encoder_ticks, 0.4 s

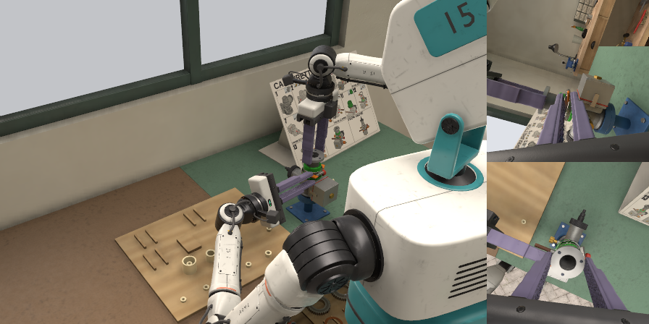R joints 103 6 -95 60 -77 94 -159, 544 -25 197, 0 0 -100, 55 -84 0, 57. L joints 17 24 -21 97 -72 51 -137, 504 8 148, 30 -95 0, -41 -14 -90, 12. Torso joints 389. Base. Camera -437 557 914, 78 -30 -55, -36 -93 1
3220,2119,973,2735,1169,3114,234,57,2238,2323,1805,3154,1227,2623,492,12,389,0,0,2048

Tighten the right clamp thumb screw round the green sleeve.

3220,2120,973,2735,1169,3114,234,47,2261,2375,1747,3154,1294,2577,990,12,389,0,0,2048
